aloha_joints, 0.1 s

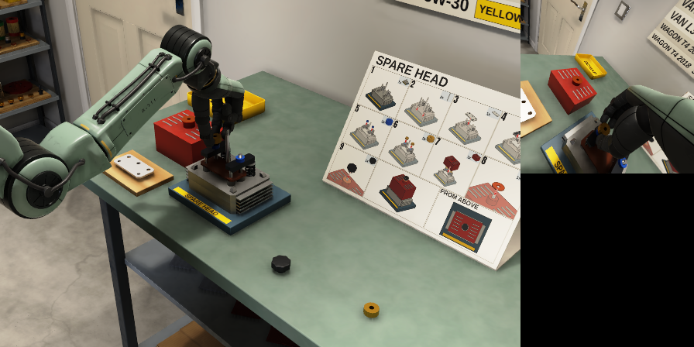R joints -13 29 84 10 -78 -16, 723 201 143, 0 0 -100, 87 49 0, 24, tips 21 35 148, 31 78 149, 8 78 149, -13 50 69. Torso joints 752. Base. Camera 111 -810 785, 49 69 -53, 81 -58 0
[-0.221, 0.508, 1.475, 0.181, -1.360, -0.272, 0.21, 0.021, 0.035, 0.148, 0.031, 0.078, 0.149, 0.008, 0.078, 0.149, -0.013, 0.050, 0.069, 0.752, 0.000, 0.000, 0.000]

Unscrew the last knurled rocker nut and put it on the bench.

[-0.290, 0.484, 1.512, -0.043, -1.350, 0.070, 0.21, 0.021, 0.035, 0.148, 0.031, 0.079, 0.149, 0.008, 0.079, 0.150, -0.013, 0.050, 0.072, 0.752, 0.000, 0.000, 0.000]
